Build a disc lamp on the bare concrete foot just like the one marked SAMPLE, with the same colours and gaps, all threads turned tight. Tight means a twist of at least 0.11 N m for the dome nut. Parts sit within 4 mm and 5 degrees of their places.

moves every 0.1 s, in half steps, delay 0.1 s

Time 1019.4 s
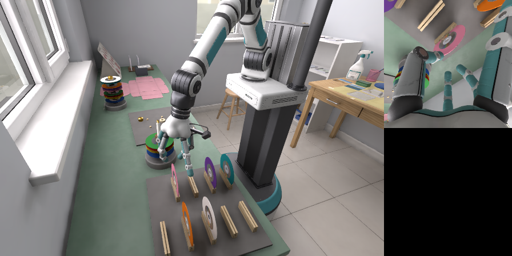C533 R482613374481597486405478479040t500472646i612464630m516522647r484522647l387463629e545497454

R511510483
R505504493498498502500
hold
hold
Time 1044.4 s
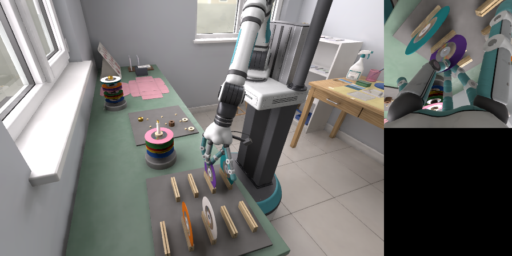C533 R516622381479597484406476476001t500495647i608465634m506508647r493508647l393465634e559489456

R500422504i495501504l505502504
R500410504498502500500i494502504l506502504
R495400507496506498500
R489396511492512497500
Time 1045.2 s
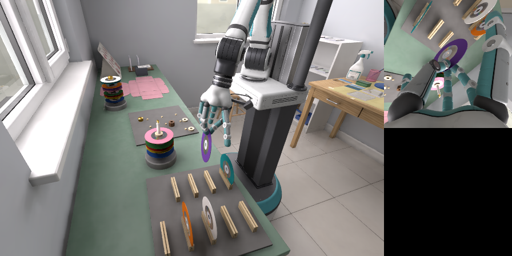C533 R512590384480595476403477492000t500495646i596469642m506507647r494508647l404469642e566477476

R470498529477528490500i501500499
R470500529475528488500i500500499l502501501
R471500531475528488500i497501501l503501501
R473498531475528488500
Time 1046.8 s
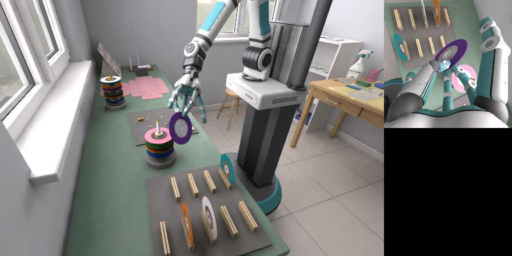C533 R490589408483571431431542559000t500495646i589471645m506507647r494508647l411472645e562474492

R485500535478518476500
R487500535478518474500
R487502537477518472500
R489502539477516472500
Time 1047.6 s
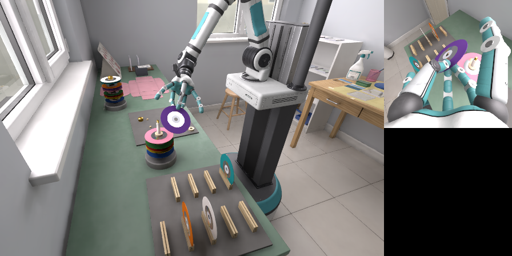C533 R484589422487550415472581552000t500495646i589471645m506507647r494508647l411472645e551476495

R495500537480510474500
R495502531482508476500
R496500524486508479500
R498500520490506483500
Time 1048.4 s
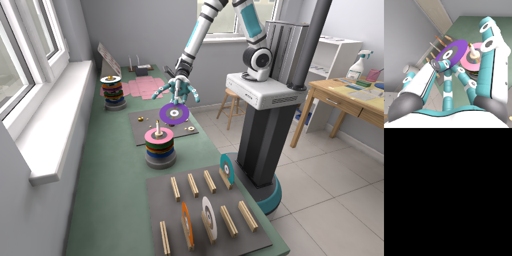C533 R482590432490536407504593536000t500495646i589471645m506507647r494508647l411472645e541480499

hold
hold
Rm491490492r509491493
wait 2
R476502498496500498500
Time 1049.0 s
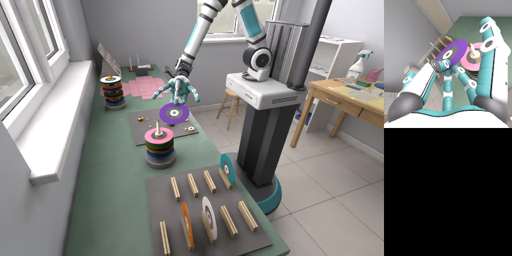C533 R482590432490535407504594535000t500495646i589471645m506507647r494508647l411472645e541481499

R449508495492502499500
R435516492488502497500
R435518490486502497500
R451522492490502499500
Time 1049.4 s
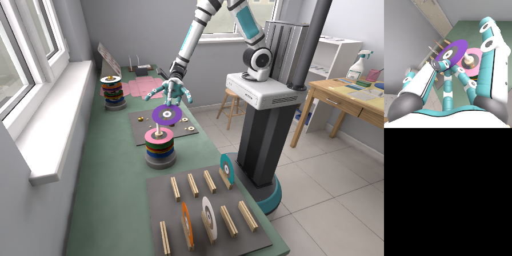C533 R473592431490530405505595530000t500495646i589471645m506507647r494508647l411472645e533486498

R472526497494502501500
R490528501
R498528502
R502526502
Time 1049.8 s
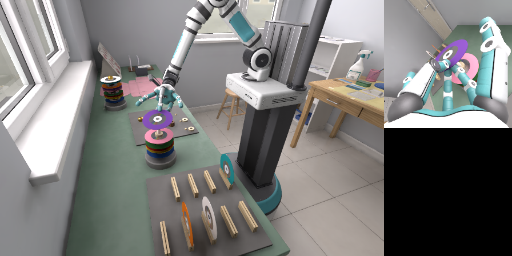C533 R466597430489525404506597525000t500495646i589471645m506507647r494508647l411472645e523493497

R502530502
R502544502
R502554502
R502548502
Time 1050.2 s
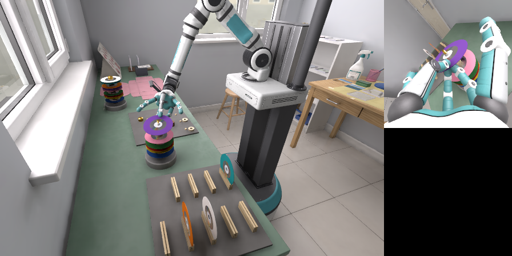C533 R466605430489525404506597525000t500495646i589471645m506507647r494508647l411472645e518498497

R500532502
R502514502
hold
hold
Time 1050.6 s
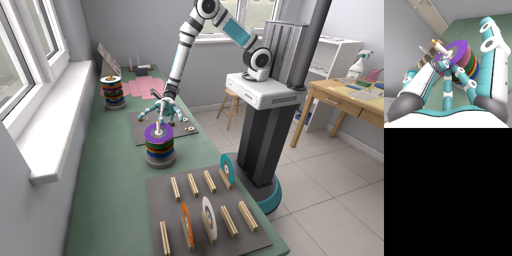C533 R466613430489525404506597525000t500495646i589471645m506507647r494508647l411472645e514503496

hold
R500498500t500507496m495495496r505495496
Rt500500499m500499500r500499500
R500498500t500499500m500501500r500501500
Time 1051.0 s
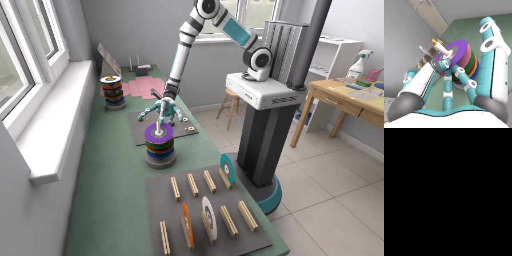C533 R466613430489526404506597525000t500495646i589471645m506508647r494508647l411472645e514503496

R502498502m500501500r500501500
R503494514t500500499m500501499r500501499
R505488530t500499499m500501499r499501499
R509478551502500500500t500495499i502500499m502503499r498503499l498499499
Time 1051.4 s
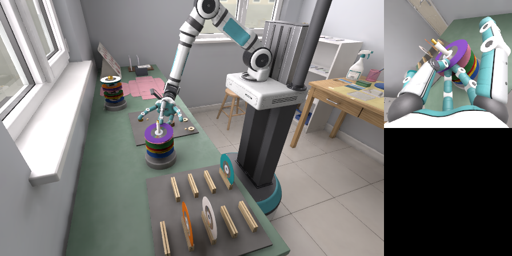C533 R466613431489526404506597525004t500493647i589471645m507509648r493510647l411472645e514503496

R512472567506500499500t500489500i512496493m504506500r496506500l488496494
R520484564518500500500t500487501i516495491m506508500r494508500l484495491
R529506552530498499500t500488501i516495490m506509500r493509501l485495490
R534522539536498499500t500489500i512496491m507509500r493510500l489496492
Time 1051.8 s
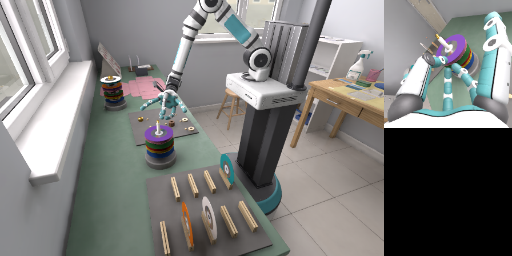C533 R468609443488531406506595531019t500484646i599468640m511514647r489515646l401468640e519497503

R533526533538498499500t500489500i508498493m507510500r493510500l491497493
R533528531538498499500t500489500i505498495m507510500r493510500l494498495
R531528531538496501500t500492500i503499497l497499497
R531528533538496499500i502499498m502503500r498503500
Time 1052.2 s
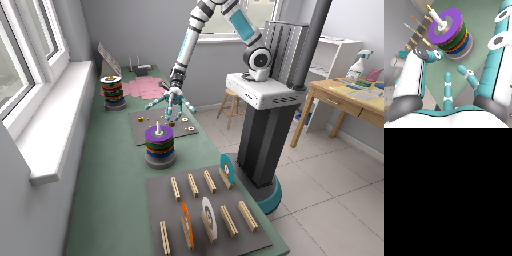C533 R475615451490555417506583555047t500470646i611464631m518525646r481526646l389464631e527489504

R533526533538498499500
R533528531538498499500r501499500l497499497
R533528531538496499500
R531528531538496499500l497499497
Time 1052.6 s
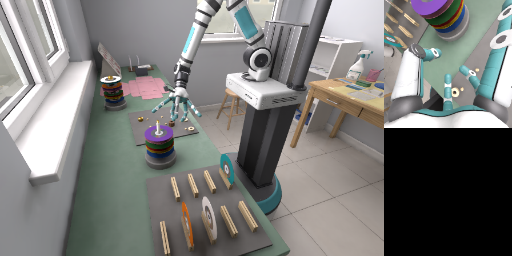C533 R482622458492576435505565576055t500465646i612463629m521528646r479529646l389464631e535484502

R531528531538496497500
R533528531538496497500
R533528531538496497500
R531528529538496497500
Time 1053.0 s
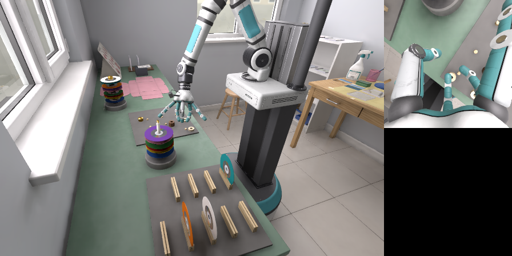C533 R489629465496591459504542591054t500465646i612463629m521528646r479528646l388464630e539482499

R531528529536496497500
R528526526534496497500
R524522524530498497500
R520518520524498498500
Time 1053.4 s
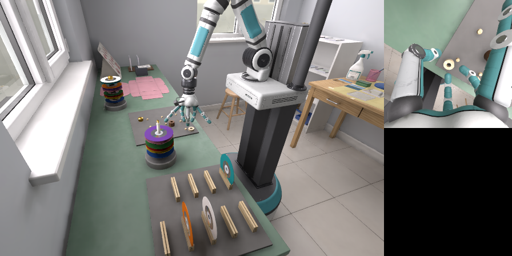C533 R495635472499599483502517599054t500465646i612463629m521528646r479528646l388464630e539482494

R518516516518498498500
R513510513514498499500
R507506509510500499500
R505502506
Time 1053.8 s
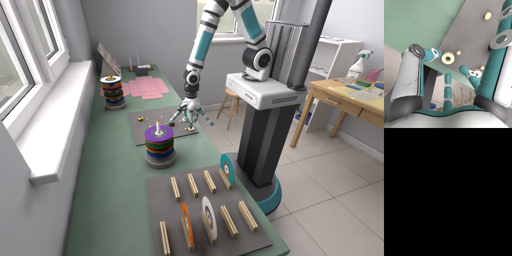C533 R499639475500600498500502600054t500465646i612463629m521528646r479528646l388464630e538483491

hold
hold
hold
R502518502t500503500m498498500r502497500l499500499
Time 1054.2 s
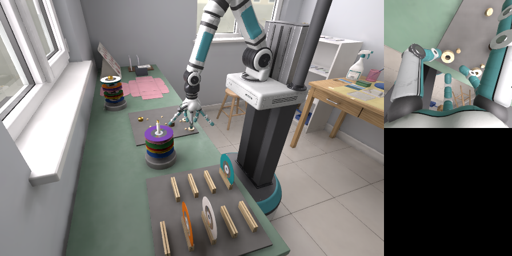C533 R499640476500600500501500600054t500465646i612463629m521528646r479528646l388464630e538484490

R502536502t500506500m496495500r504495500
R502542502t500509500m494492500r506492500
R502534502t500510500m494491500r506491500l498499498
R502518502500498502500t500503499i500500501m498498499r502497499l498499498
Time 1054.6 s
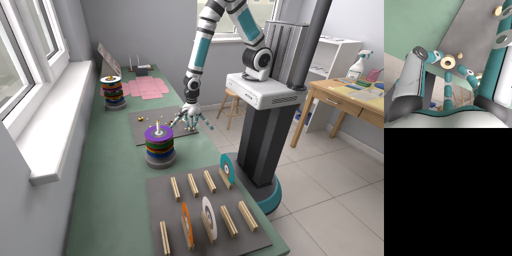C533 R499647476501600500501500600039t500473646i612463629m516523647r484522647l389464631e533488488

R502504502t500500501i501500500m500499500r500499500
Rt500502500m499498500r501498500
Rt500502500m499498500r501499500
Rt500507497i496501503m496494497r504494497l501500501
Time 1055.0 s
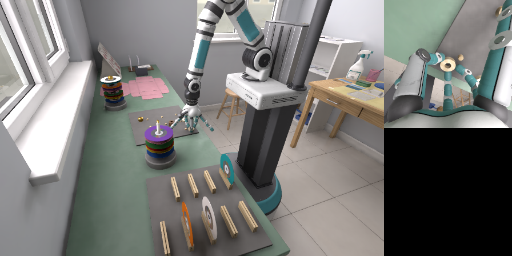C533 R499648476500600500500500600032t500476646i613463629m514520646r486519646l389464631e531489487

Rt500512494i494502505m493491495r507491495l505501504
Ri494502505l507502506
Ri494502505l507502505
Ri494502505l506502505
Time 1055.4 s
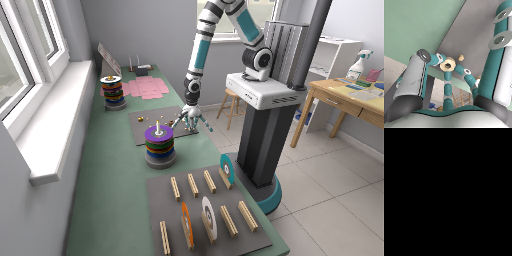C533 R499648476500600500500500600028t500479645i607465634m513518645r487517645l394465635e531489487

Ri494502504l506502505
Ri494502504l506502504
R500496502i494502504l503501502
R500468502i493502504l502501501
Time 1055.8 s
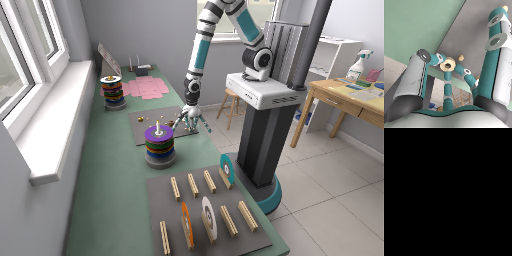C533 R499648476500600500500500600028t500479645i600468639m513518645r487517645l401468641e531489487

R498436498500498500500i493502504l503501502
R491412485500492500500i493502504
R481406470500486500500
R470410453500480500500
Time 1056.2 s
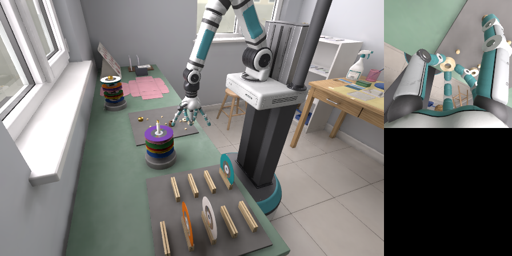C533 R497634474499600500496500600028t500479645i592470644m513518645r487517645l404469642e540482490

R463418441500474498500
R458422436500470498500
R458422436500470500500
R458422436500472500500
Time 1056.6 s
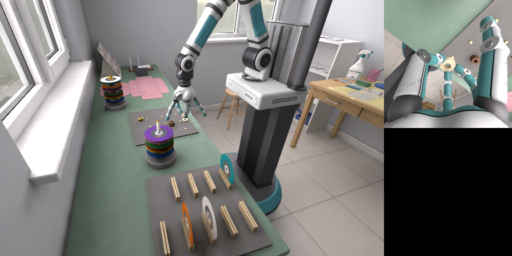C533 R489617461500600500476500597028t500479645i590471645m513518645r487517645l405469643e550478490

R458422437500472500500
R458424436498472500500
R458428434498470498500
R456444430500468498500
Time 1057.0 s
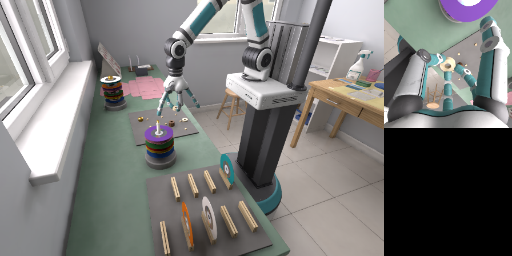C533 R480600446500600500456500590028t500479645i590471645m513518645r487517645l405469643e552477488

R451462428500466500500
R454482430500468500500
R458496437498472500500
R467502449498476500500
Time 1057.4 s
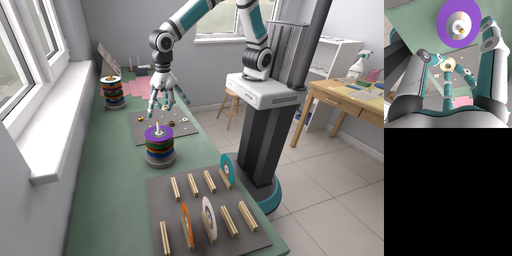C533 R470594431501600501436500577028t500479645i590471645m513518645r487517645l405469643e546482481

R474502460498482502500
R481500472498486502500
R488500481500490500500
hold
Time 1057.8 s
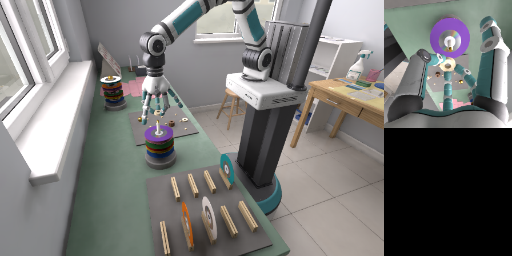C533 R464594422500600500426500568028t500479645i590471645m513518645r487517645l405469643e540487476

R500500500
R502498504498500502500
hold
hold
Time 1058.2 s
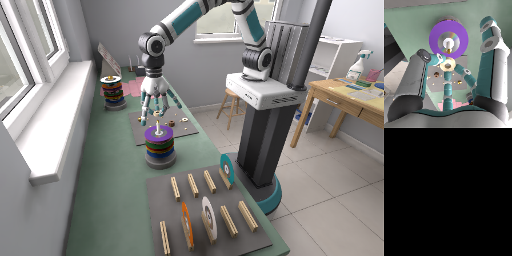C533 R464595421500600500426500567028t500479645i590471645m513518645r487517645l405469643e539487475

R500498502
hold
hold
Ri499500500r507493496
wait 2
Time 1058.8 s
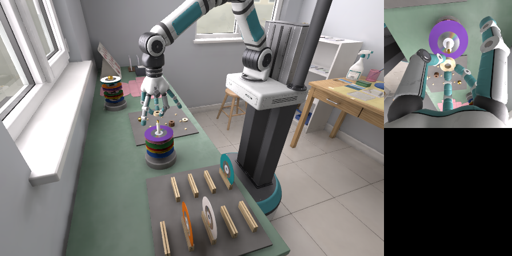C533 R464595421500600500426500567028t500479645i589471645m513518645r487517646l405469643e540487475

R503506486
R503514472
R504520476502500500500
R503524490
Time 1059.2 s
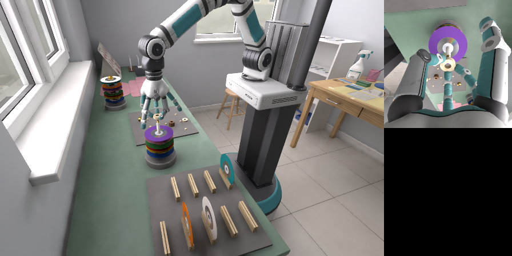C533 R464597417500600500426500567028t500479645i589471645m513518646r487518646l405469643e539489473

R502526500
R500530504
R500544504
R500558502
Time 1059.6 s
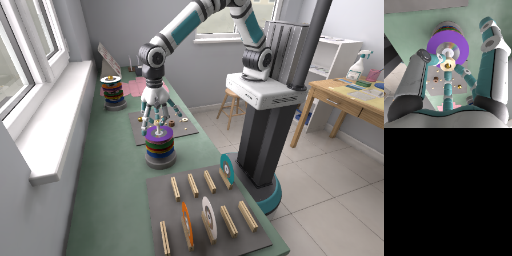C533 R465603417500600501426499567028t500479645i589471645m513518646r487517646l405469643e537491471

R502552502
R502534502
R502514504
hold
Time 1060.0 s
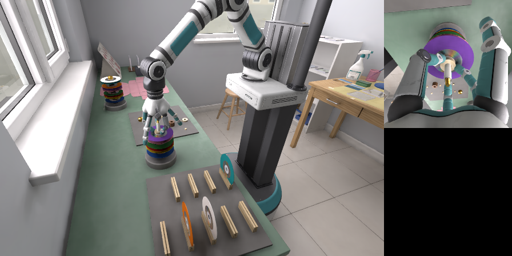C533 R464613416500600501426499567028t500479645i589471645m513518646r487518646l405469643e533495468

hold
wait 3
Rt500505498m497496498r504496498
Rt500501500m500499500r500499500
Rt500499500m500501500r500501500
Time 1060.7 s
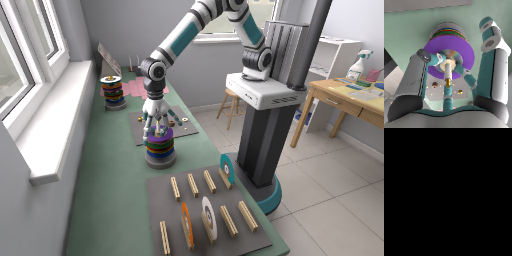C533 R465613417500600501426499567028t500478646i589471645m513518646r487518646l405469643e533495468

Rm500501500r500501500
Rt500499499m500501499r500501499
Rm501501499r499501499
Rt500498500m501502500r498502500
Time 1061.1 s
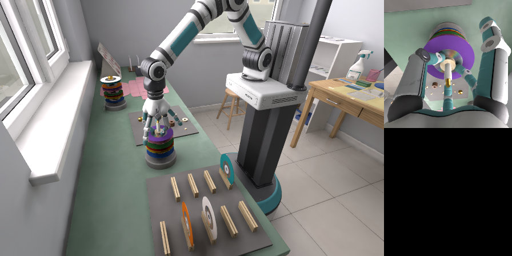C533 R465613417500600501426499567031t500476645i589471645m514519646r486519646l405469643e533495468

Rr499502500
R500482502i506498497r499502500l496499497
R500454502t500498501i513496492m501501501r499502501l491497493
R502426502t500498501i513496492m501501501l487496490
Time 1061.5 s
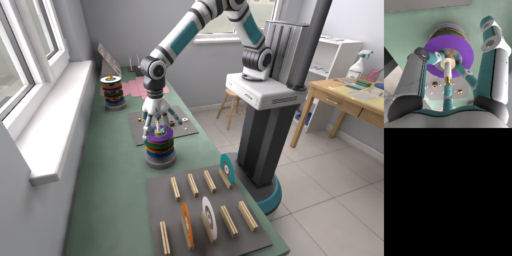C533 R464611417500600501426499567035t500475645i592470644m515521646r485521646l403468642e534495469

R502412502t500498501i513496491r499501501l488496491
R510420479498492502500i510497493m501501500l491497493
R521448444496480504500t500499500i508498494
R533478417496472504500i506498495l498499498
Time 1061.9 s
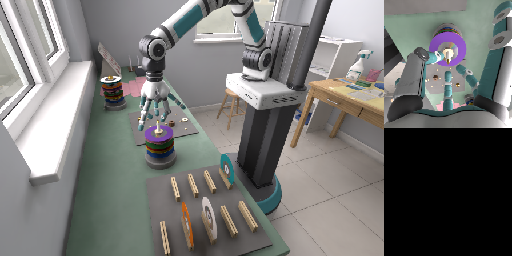C533 R466595413498600500423499564039t500473647i607465634m516522646r484522647l389464631e539489472

R538502406497470506500i504499496l499500499
R538516404495468509500
R536522406495468509500i502499499l499500499
R536524408497468506500i501500500l498499498
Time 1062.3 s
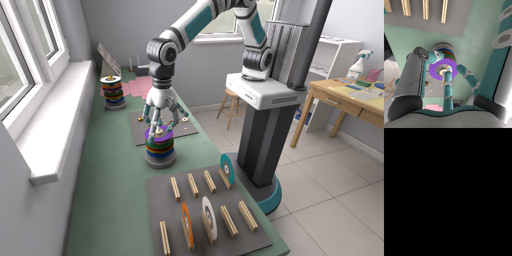C533 R473596393494600496410496544039t500472646i612464629m516522646r484522647l389464631e542492464

R536526408497468508500
R536528406495468509500
R538526406495468509500l499500499
R536526408497468510500
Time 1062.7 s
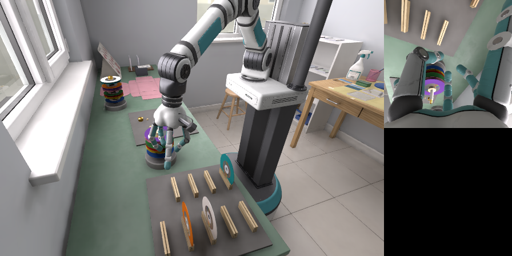C533 R480602372489599492403491522039t500472646i613464629m517522646r484522647l387463629e543498454

R536526408499470510500
R536528408499470510500i500500499
R536526410497470510500l498499498
R535524417497472510500
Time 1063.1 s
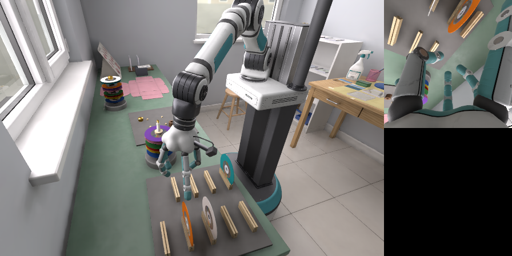C533 R488609351484598489401484499039t500472646i612464630m517522646r484522647l389464631e545509443

R529520425499474508500i501499499
R525518438499478508500i500500501
R520514450499482506500i500500501
R517510462498488504500
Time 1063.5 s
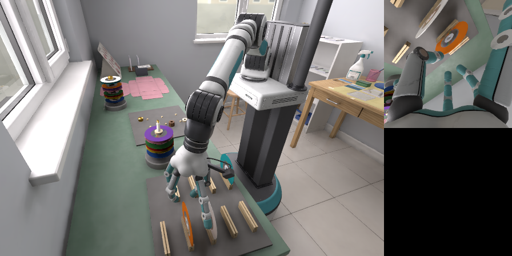C533 R494613336481597486404478482039t500472646i613463629m517522646r484522647l387463629e547520434

R512506475498492504500
R507502487498494502500
R504498496
Ri500500499
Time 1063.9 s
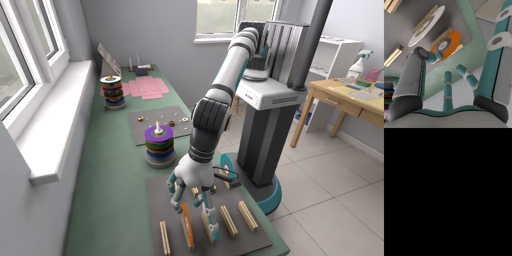C533 R495615330480597484406476476039t500472646i612464630m517522646r484522647l387463629e549526430

hold
hold
R502514504t500503500m498498500r502497500
R502530504t500504500m497496500r503496500
